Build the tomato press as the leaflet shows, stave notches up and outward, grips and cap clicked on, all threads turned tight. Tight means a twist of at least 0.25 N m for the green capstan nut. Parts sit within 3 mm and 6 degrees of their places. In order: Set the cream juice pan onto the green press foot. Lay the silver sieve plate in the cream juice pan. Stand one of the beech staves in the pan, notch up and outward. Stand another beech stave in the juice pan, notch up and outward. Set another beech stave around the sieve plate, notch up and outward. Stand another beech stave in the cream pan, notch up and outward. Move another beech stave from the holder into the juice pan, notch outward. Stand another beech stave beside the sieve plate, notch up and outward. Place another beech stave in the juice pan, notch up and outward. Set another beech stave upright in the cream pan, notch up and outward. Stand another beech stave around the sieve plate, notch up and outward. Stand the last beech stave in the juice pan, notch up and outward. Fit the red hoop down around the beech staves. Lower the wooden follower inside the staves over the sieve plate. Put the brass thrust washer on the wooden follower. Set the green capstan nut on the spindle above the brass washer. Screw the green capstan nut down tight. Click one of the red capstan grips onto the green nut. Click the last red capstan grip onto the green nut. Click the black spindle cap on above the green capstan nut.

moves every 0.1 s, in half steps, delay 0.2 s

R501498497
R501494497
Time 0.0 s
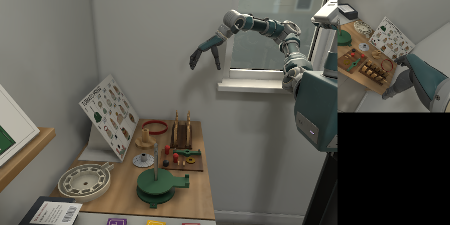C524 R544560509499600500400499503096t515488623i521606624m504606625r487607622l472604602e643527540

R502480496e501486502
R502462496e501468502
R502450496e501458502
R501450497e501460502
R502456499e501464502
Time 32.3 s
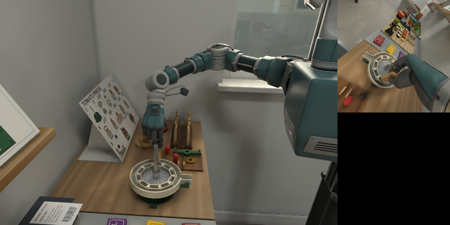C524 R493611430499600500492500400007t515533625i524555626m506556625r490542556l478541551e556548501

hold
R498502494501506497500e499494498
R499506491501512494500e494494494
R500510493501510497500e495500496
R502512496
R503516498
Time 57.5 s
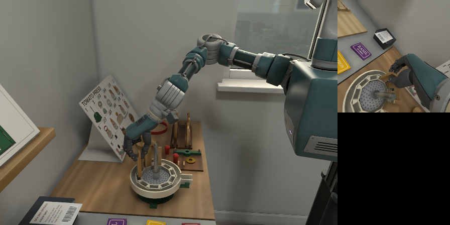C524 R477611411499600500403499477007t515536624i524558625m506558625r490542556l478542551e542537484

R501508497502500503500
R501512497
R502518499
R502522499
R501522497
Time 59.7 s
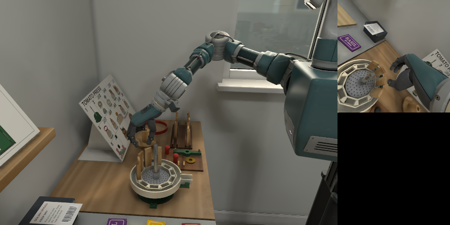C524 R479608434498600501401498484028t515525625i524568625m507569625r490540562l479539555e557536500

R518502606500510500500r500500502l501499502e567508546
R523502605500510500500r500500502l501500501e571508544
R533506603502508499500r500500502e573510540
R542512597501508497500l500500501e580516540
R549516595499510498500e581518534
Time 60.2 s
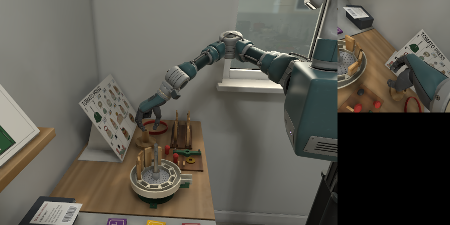C524 R484609462498600501400498492029t515525625i523569625m507569625r490540565l479539559e575537512

R556518590500510500500e586520531
R559518588500508500500e584522525
R561520587502508499500e587524521
R561522587500510500500e585524515
R560522585499510498500e582530510
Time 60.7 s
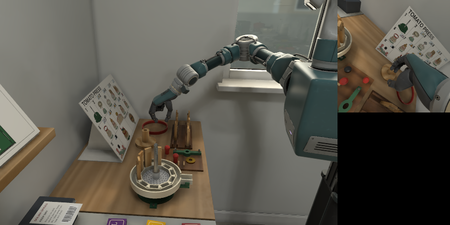C524 R498614486499600500400499500029t515525625i523569625m507569625r490540566l479539560e597542520

R559520583499508498500e582536507
R551516572502506499500e566528501
R540512555502506499500
R521506527
hold
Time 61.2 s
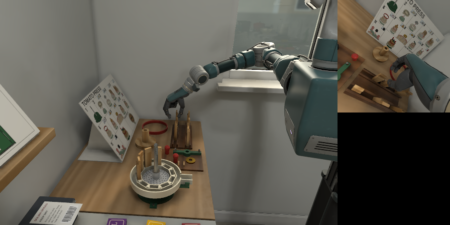C524 R513619509500600500400500507029t515525625i523569625m507569625r490540566l479539560e616549521

hold
R501498497
R502502499t500504500i500497500m500497500
R501518497t500506500i500495500m500494500
R499538496i500495500
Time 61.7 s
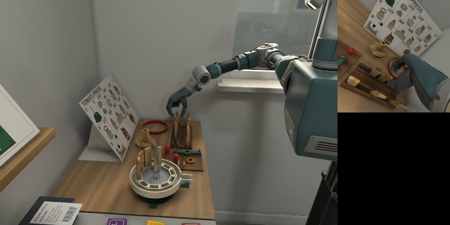C524 R514620510500600500400500508027t515526625i523568625m507568625r490540566l479539560e617549521

R501544494t500505500i500495500m500494500
R502536496t500505500i500495500m500494500
R503520498t500505500i500495500m500494500
Rt500505500i500495500m500494500
Rt500501500i500495500m499499500
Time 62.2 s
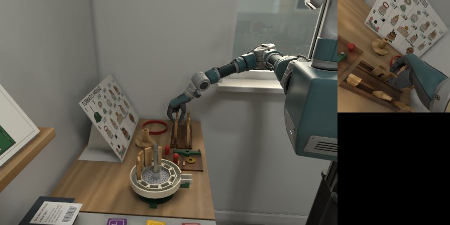C524 R514629510500600500400500508010t515534625i524560626m507559626r490540566l479539560e614551522

R501494497t501505498i500498499m499497498
R497470495500498500500t501511496i499497498m499495497r500500498l500501498
R489440491500496500500t502517494i499495497m500493496r500500497l501500497
R465424477500490500500i499494498m500493497r500500497l501500497
R441424463500482500500i499493498r500500497l501501497e448470499
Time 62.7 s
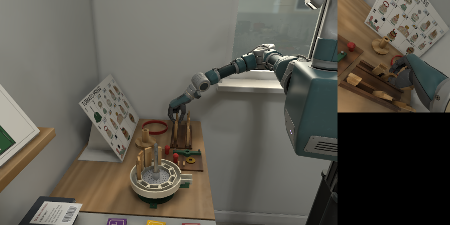C524 R513625510500600500400500507008t515535624i524558625m506557625r490540565l479539559e615550521

R424426455500478500500r500500497l501500498
R422426456500478500500r500500497l500500498
R424428455500478500500r500500497l500500498
R425428454501478502500
R429432442501476502500r500501497l500501498
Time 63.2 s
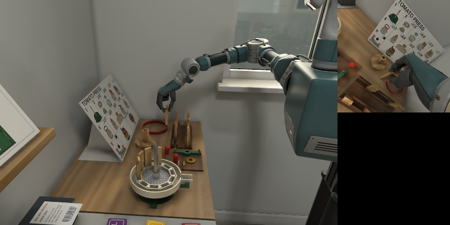C524 R496606501500600500400500491007t515536624i524558625m507557626r490540560l479540555e598542520

R437440429501476502500
R455456412500474500500e436476476
R472470398500474500500t501514495r500501499l500501499e446476476
R490484389500476500500
R501494384500478500500
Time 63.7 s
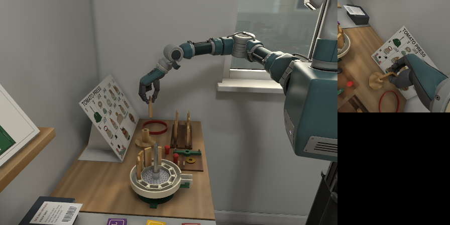C524 R481591483500600500405500469007t515536624i524558625m507557626r490541557l479541552e580535514

R507500385500478500500m499492496r499501499
R507500385498478501500e457488476
R504500384498478501500
R504498384500478500500
R505500383500478500500
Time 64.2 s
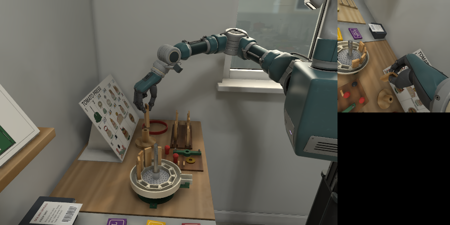C524 R480590454500600500413500450007t515536624i524558625m506557625r490542556l478542551e569532508

R507498385500478500500e445492458
R507498385500478500500e443490452
R504500384498478501500e444492449
R505506386498478501500e444498446
R505520393500480500500
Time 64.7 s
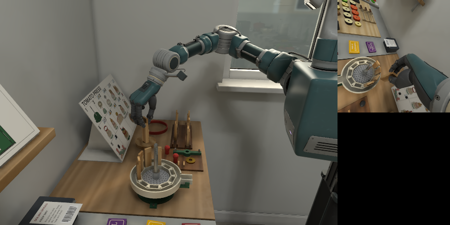C524 R481590424500600501425500434007t515536624i524558625m506557625r490542556l478542551e555529496

R505550417500484500500
R505580446498490501500
R503590476e477540484
R504580492t500513496r500501500
R503548498
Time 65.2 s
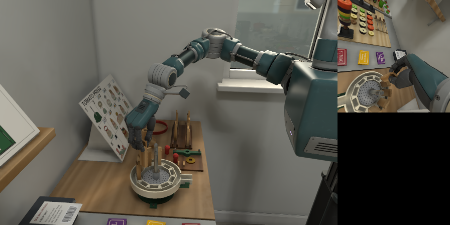C524 R482602403500600500435500424007t515536624i524558625m506557625r490542556l478542551e544535486

hold
hold
hold
hold
hold
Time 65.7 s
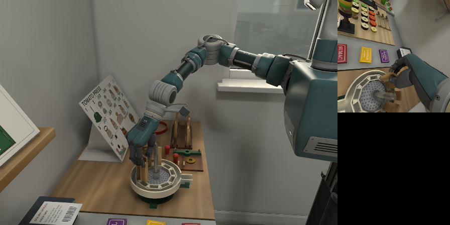C524 R482611403499600500435499424007t515535624i524558625m506557625r490543556l478542551e543538486

hold
hold
R501504494500496500500
R500508493500492500500
R500510493
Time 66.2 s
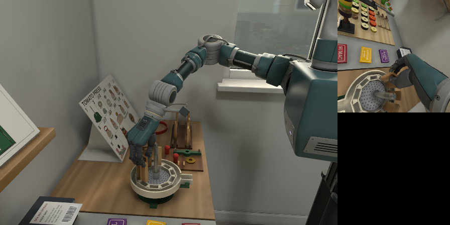C524 R482611403499600500435499424007t515535624i524558625m506557625r490543556l478542551e543538486

R501510497
R502516499
R502522499
R502524496
R502524496
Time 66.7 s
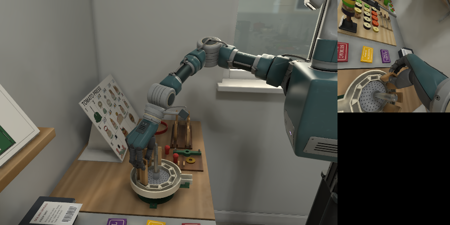C524 R481614403499600500437499422007t515535624i524558625m506557625r490543556l478542551e542541485

hold
R502506499
Ri498493497m500493497
hold
hold
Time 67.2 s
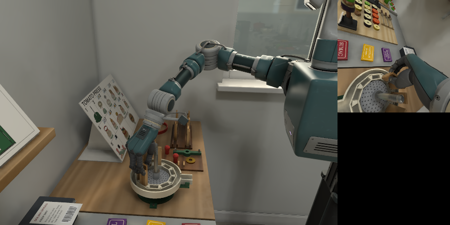C524 R481618403499600500437499422007t515535624i524558625m506557625r490543556l478542551e541543485

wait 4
Rt500507498i500497499m500497499
Rt500501500i500499500m500499500
Rt500499500i500501500m500501500
R502494499t500498500i500502500m500502500
R502468499t500498500i500502500m500502500
R499442506t500498500i500503500m500503500e510470508
R487438535501508502500t500493500i500508500m500509500r500499502l500499501
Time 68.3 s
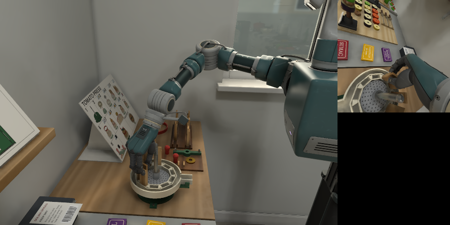C524 R481616403500600500437499422012t514532625i523560625m507559626r490543556l478542551e542542486

R475450567502516503500t501493500r500498506l501497503
R479466594502520503500m499506500r500499505l501498505
R490478603504522502500e548486550
R511488606505524504500i500501501r500500502l500500502e557482553
R526492603505522504500r500500502l500500502e567486556
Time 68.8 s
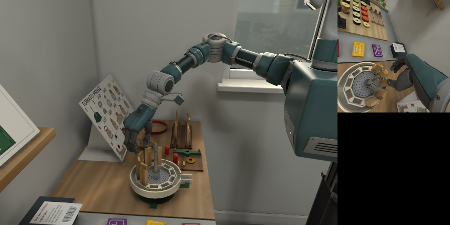C524 R477605421497600501428499431028t515525625i523568625m506569626r490541562l479539556e551536495

R538496602504522502500i500501500r500500502e571494556
R539498601504522502500r500500502l501500502
R541500600506522501500
R541502600506522501500r500499501l500500502
R541500600506522501500r500499501l500500501e580508540
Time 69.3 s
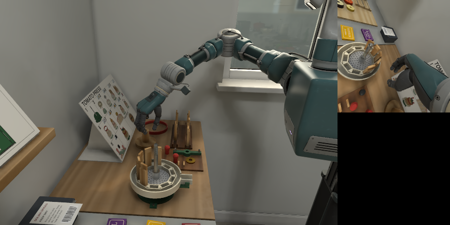C524 R486604449495600505415499447029t515525625i523569625m506569626r490541565l479539559e570534509

R541500600506522501500e581508534
R542498597506522501500r500500501e583508531
R541500600506522501500
R541498600506522501500
R541500600506522501500
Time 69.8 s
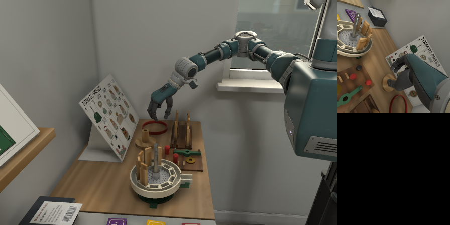C524 R497604479495599511406499467029t515525625i523569625m506569626r490540566l479539560e591537518

R543502599506522501500
R546506597506522501500
R551516593506522501500
R557524587506522501500
R560532582506522498500
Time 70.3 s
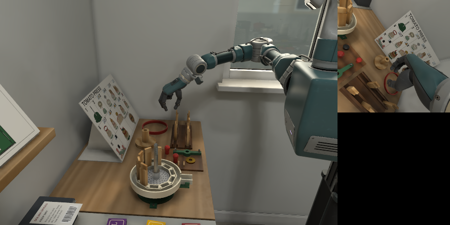C524 R508606502497599515401499484029t515525625i523569625m506569626r490540566l479539560e612545521

R564538577506522498500
R568544575504522499500
R565542572506522501500
R559538562506520501500
R544528547504514499500
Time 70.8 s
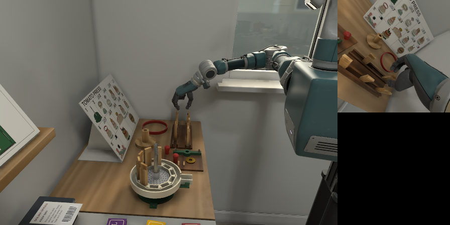C524 R525616523500598519400499504029t515525625i523569625m506569626r490540566l479539560e629553520

R527516525503508498500
hold
R501500497
hold
R501502497t500503500i500497500m500496500
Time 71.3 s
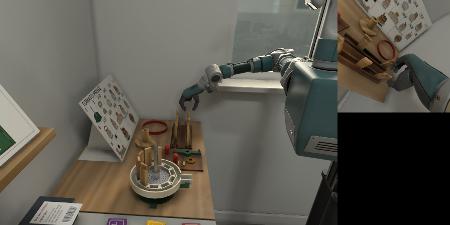C524 R531620530502598521401500511029t515525625i523569625m506569626r490540566l479539560e634554518

R502518496500498500500t500506500i500495500m500494500
R503536493500494500500i500495500m500494500
R501542494t500505500i500495500m500494500
R502534496t500505500i500495500m500494500
R502518496t500505500i500495500m500494500
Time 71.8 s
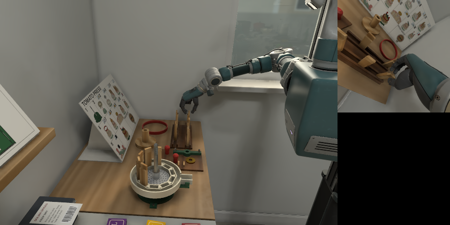C524 R531626530502598521400500508017t515531625i523563626m506562626r490540566l479539560e633554519

R502506496t500505500i500494500m500494500
Rt500500499i500494500m500499499
R501494497t500504498i500498499m500497498
R502470496t501511497i499498499m500495498r500500499l500500499
R505438489500496500500t501516495i499496497m500493497r500500497l501500497
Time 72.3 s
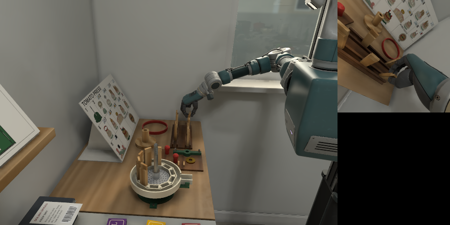C524 R531629530502598521400500508009t515532625i524557626m506557626r490540566l479539560e632554519

R514416471500486500500t501517495i499494498m499492497
R524408453500476500500t501515495i499493497m499492496r500500497l501501497
R528410438500470500500r500500497l501500497
R524414428500466500500l500500498
R513428416500464500500r500500497l500500498
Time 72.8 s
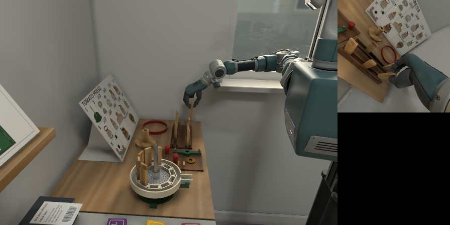C524 R535609522498598521400500494007t515535624i524558625m506557626r490540562l479539555e641556516

R501444405500464500500
R487466395499464498500r500501497l500501498
R477482390499466498500
R471494389499468498500
R469498390498468501500r500501498l500501499
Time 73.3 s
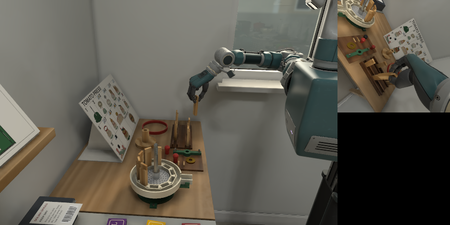C524 R534597498492598520407500463007t515535624i524558625m506557626r490541558l479540553e638554517

R469500390498468501500
R471500389500470500500
R469498390500470500500r499501499l500501499e412468509
R469498390500468500500e407460505
R469498390498468501500
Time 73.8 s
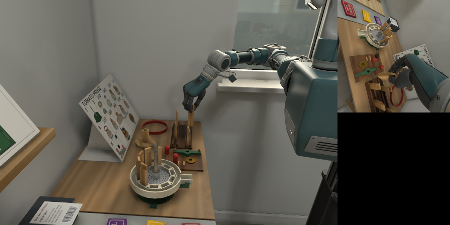C524 R525597469487598517421500439007t515535624i524558625m506557626r490542556l478541551e618548521

R471500389497470499500
R471500392500470500500
R471500392500468500500
R469500390498468501500
R469498390498468501500e395478460
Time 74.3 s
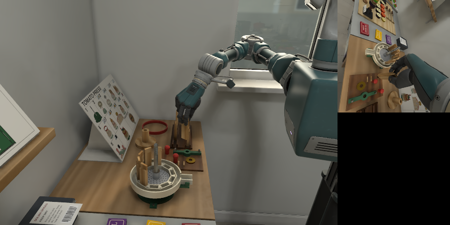C524 R517597442483598513441501419007t515535624i524558625m506557626r489543556l478542551e589539518

R469500393500470500500
R467500394500468500500
R459510397498468501500
R451518405498466501500e410512435
R437536422498466501500
